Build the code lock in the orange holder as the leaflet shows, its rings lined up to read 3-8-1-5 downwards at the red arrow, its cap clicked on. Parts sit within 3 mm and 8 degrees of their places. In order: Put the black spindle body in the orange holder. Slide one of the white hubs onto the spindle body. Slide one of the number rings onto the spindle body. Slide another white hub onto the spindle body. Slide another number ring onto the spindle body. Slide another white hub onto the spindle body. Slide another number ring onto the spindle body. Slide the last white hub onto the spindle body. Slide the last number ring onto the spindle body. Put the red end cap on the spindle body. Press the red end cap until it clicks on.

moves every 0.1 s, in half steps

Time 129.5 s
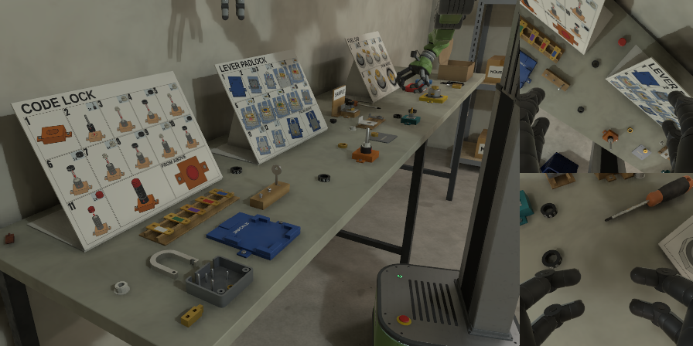C522 R656595714445577467448500586046t518469631i518531631m482531631r482469631e670519666 L484511541499600500493500600126t518574647i518426647m482426647r482574647e558470533

R500492492502492496500
R500490482504486496500
R502490472504480494500
R506498464506474492500
R506508460508470492500
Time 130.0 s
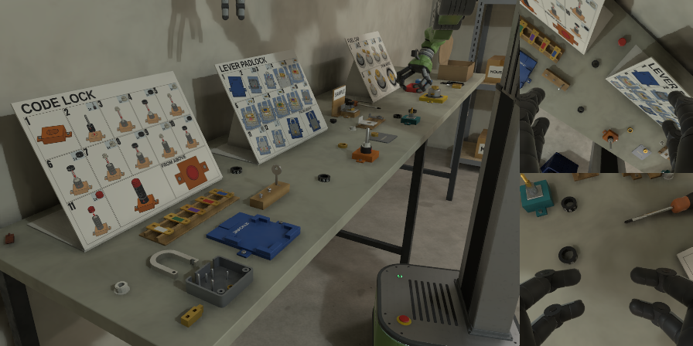C522 R657594707456581462434500575046t518469631i518531631m482531631r482469631e667519661 L484511541499600499493500600126t518574647i518426647m482426647r482574647e558470533

R506512456508468492500
R501510452506466492500
R497506450506466494500
R495500448504464498500
R493498448500464500500
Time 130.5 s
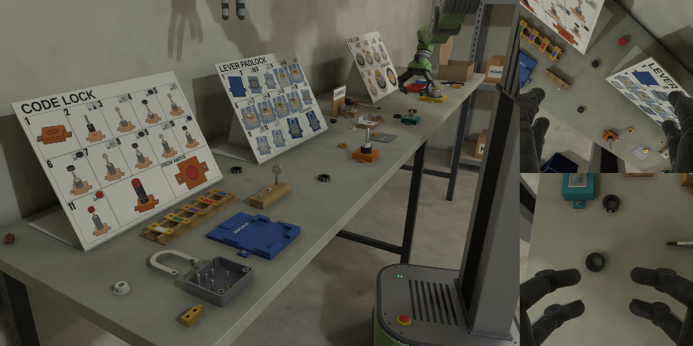C522 R657596695473586456414499551046t518469631i518531631m482531631r482469631e662523650 L484511542499600499493500600126t518574647i518426647m482426647r482574647e558470533

R491496450498464500500
R491500452496466502500
R494506454492466502500
R496518460490466502500e490500498
R496530468488466504500e490502510
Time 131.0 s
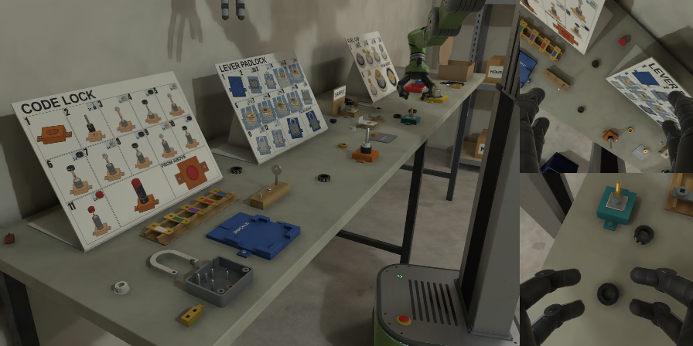C522 R656597683487583446403500524046t518469631i518531631m482531631r482469631e658523644 L484511541499600500493500600126t518574647i518426647m482426647r482574647e558470533

R498536480490472502500e492506518
R502536490492478500500
R502528498496488500500
R502518500
R502510498
